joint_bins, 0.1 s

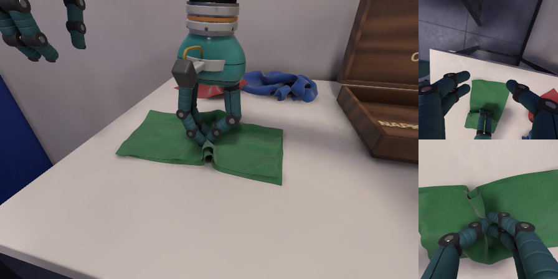R joints 112 14 -109 71 117 -58 -15, 458 91 19, 1 4 -100, 9 100 4, 0, tips 0 -6 145, 12 5 147, -12 4 146. L joints 108 80 -99 108 -73 77 55, 435 292 150, -1 0 -100, 99 16 -1, 56, tips 0 37 145, 12 -36 147, -12 -36 147. Torso joints 482. Base. Head 14 34. Camera 194 22 195, 80 20 -57, 25 -97 0

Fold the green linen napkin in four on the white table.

130 128 128 128 128 126 129 0 128 128 128 128 128 128 128 128 128 128 128 128 128 128 128 128 114 128 128 128 128 128 128 128 128 128 128 128 128 128 128 128
